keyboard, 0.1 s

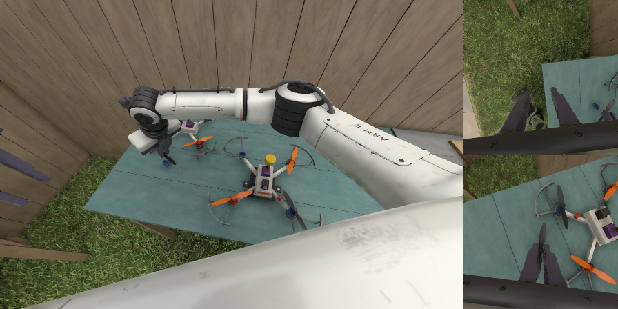R -246 442 338, -27 93 24, 65 -1 76, 11. L -441 315 141, 0 100 0, 15 0 99, 45. Base. Camera 514, 0 80 60, 100 0 0

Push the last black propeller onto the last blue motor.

R> a2 f4 s2 x11
